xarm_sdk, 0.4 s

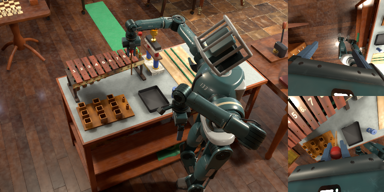R 451 -443 337, 1 1 -100, -99 -12 -1, 26. L 292 297 508, 0 0 -100, 0 -100 0, 110. Base. Camera 532 1145 1577, -8 -70 -71, -100 8 2
right.set_servo_cartesian([450.9, -443.2, 337.3, -179.6, 0.4, -83.3])
right.set_gripper_position(203)
left.set_servo_cartesian([291.8, 296.6, 508.5, 180.0, 0.0, -0.1])
left.set_gripper_position(850)
base.move(0.0, 0.0, 0.0)

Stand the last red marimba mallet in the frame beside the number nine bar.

right.set_servo_cartesian([427.9, -551.4, 374.4, -179.9, 0.2, -90.2])
right.set_gripper_position(0)
base.move(-0.1, 0.0, 0.0)
